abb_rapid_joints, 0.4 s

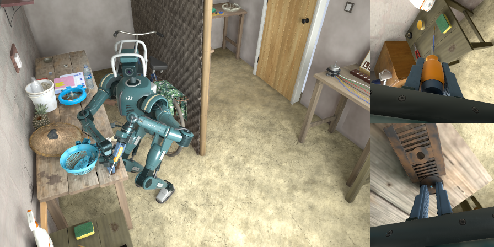R joints 75 -13 -92 67 76 -85 49, 405 152 21, 0 1 -100, -52 86 1, 14. L joints 76 77 -47 132 66 -91 149, 446 332 308, 71 12 -69, -68 -14 -72, 30. Torso joints 259. Base. Camera 1021 1305 1349, -59 -52 -62, -65 76 -1
T_ROB_R: MoveAbsJ [75.1,-12.8,-92.0,67.1,76.2,-85.3,49.5], vmax, fine, tool0;
T_ROB_R: g_MoveTo 14.0;
T_ROB_L: MoveAbsJ [75.9,76.5,-47.1,131.8,66.1,-91.5,149.0], vmax, fine, tool0;
T_ROB_L: g_MoveTo 30.0;
Set_torso [259.2];
Set_base [0.0,0.0,0.0];

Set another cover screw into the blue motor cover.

T_ROB_R: g_MoveTo 8.6;
T_ROB_L: g_MoveTo 0.0;
Set_base [0.0,-0.2,0.0];
